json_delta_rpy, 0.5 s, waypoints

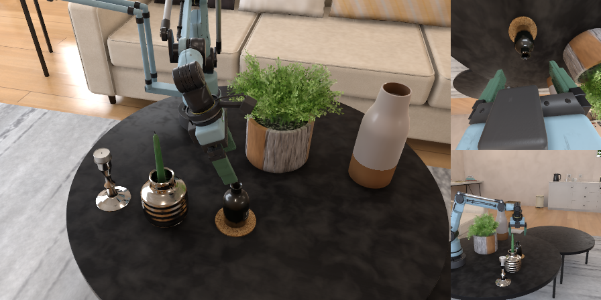R 400 189 615, -9 33 -94, -97 -26 0, 94. Camera 1006 341 1159, -75 -20 -63, -25 97 0

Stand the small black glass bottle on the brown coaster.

{"arm": {"position": {"x": 0.9, "y": -3.8, "z": 40.6}, "rotation": {"roll": 0.1, "pitch": 0.0, "yaw": 0.0}}}
